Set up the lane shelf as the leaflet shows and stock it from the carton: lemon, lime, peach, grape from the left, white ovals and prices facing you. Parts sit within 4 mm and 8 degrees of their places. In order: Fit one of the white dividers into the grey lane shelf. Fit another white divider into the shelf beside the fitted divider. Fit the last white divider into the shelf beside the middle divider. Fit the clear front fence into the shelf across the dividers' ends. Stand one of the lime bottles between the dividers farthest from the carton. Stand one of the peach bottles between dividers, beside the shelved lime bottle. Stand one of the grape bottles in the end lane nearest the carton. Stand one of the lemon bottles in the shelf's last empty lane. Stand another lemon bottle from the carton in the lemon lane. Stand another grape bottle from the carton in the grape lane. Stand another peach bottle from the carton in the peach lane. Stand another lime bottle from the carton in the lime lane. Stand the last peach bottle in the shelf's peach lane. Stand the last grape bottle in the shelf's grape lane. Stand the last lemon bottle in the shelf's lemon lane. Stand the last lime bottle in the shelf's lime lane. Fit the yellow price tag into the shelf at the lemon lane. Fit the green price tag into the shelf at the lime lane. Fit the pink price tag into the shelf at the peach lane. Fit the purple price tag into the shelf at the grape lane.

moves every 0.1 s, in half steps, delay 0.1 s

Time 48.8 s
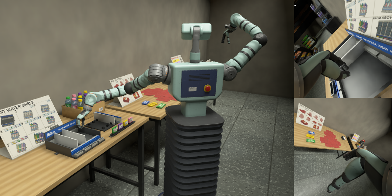C518 R658543737500600500480500598081t513490603i518589604m503590605e688533654 L391672616496600502547500588003t513472605i518456605m503456605e471619667

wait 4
L507482515t500502500i500492501m500492500
L514468535t500507500i500486500m500486500
L525470563499500498500t500508500i500487500m500487500
L534480588
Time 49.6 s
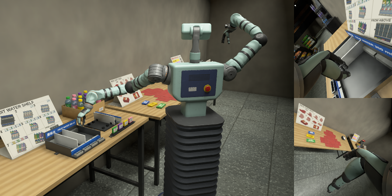C518 R658543737500600500480500598081t513490603i518589604m503590605e688533654 L393669622496600503547500588016t513475605i518447605m503447605e475616673

L536490598499500498500
L536496598499500498500
L535498596498500496500
L534498594
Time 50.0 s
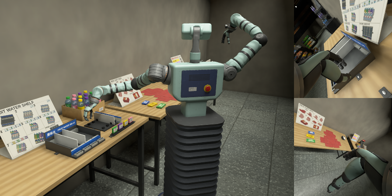C518 R658543737500600500480500598081t513490603i518589604m503590605e688533654 L401667644497600501548500588025t513480605i518442605m503442605e486613682

L535498596
L536498598499500498500
L536500598
L533502597499500498500
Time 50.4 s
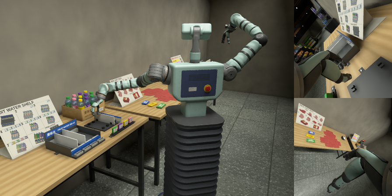C518 R658543737500600500480500598081t513490603i518589604m503590605e688533654 L408667666498600500548501588026t513480605i518442605m503442605e495610687

L529508588
L527516573501502497500
L516522545
L507526521501500497500
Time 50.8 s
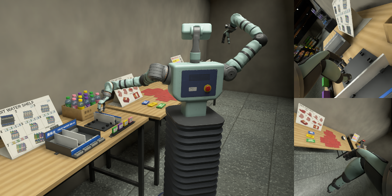C518 R658543737500600500480500598081t513490603i518589604m503590605e688533654 L415670685499600500548501588026t513480605i518442605m503442605e497609688

L502516505
L499504498
hold
hold
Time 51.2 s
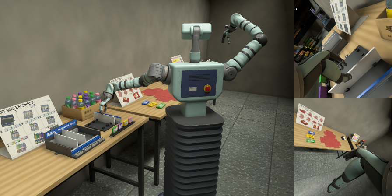C518 R658543737500600500480500598081t513490603i518589604m503590605e688533654 L415673686500600500548500588026t513480605i518442605m503442605e497610687

hold
L501498502
L502500505
L502500504
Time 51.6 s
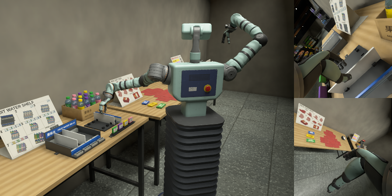C518 R658543737500600500480500598081t513490603i518589604m503590605e688533654 L416674687500600500548500588026t513480605i518442605m503442605e497610687

hold
hold
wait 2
L499526498t500493500i500505500m500505500
L499550498
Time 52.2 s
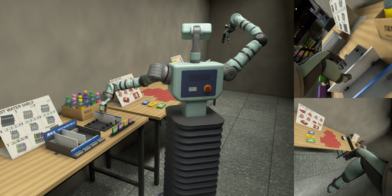C518 R658543737500600500480500598081t513490603i518589604m503590605e688533654 L416676687500600500548500588024t513479605i518443605m503443605e496611686

L501540497502500499500i500505500m500505500
L501520497t500494500i500505500m500506500
Lt500495500i500505500m500505500
L499498498t500495500i500505500m500506500
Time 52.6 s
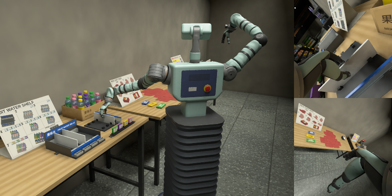C518 R658543737500600500480500598081t513490603i518589604m503590605e688533654 L416682687500600500548500588009t513471605i518449605m503450606e494614684

Lt500494500i500505500m500506500
Lt500494500i500505500m500506500
Lt500496500i500506500m500504500
Lt500495498i499502499m500502498
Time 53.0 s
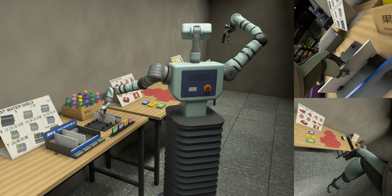C518 R658543737500600500480500598081t513490603i518589604m503590605e688533654 L416682687500600500548500588001t513468606i518454606m503454607e494614684

Lt501489496i499505498m501504498
Lt502483493i499507496m501505497
Lt502483493i499509496m501506497
Li499510496m500507497
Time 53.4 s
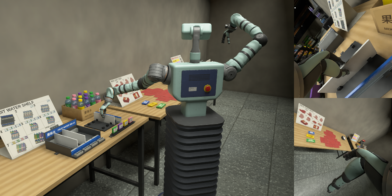C518 R658543737500600500480500598081t513490603i518589604m503590605e688533654 L416682687500600500548500588000t513466605i518454606m504454606e494614684

hold
hold
hold
Lt503484494i500509496
hold
hold
Li499508497
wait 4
L501480497e504484509
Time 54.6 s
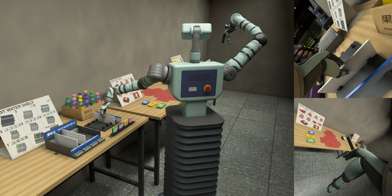C518 R658543737500600500480500598081t513490603i518589604m503590605e688533654 L416682687500600500548500588000t513466605i517454605m503454606e494614684

L500462496
L498448481
L494440463
L491452436498500501500
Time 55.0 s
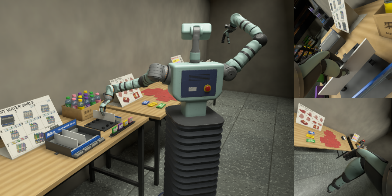C518 R658543737500600500480500598081t513490603i518589604m503590605e688533654 L415674685500600501548499588000t514466605i517454606m503455606e497609688

L484468413497500503500
L482478403
L481482401
L481482401499498503500e483506492
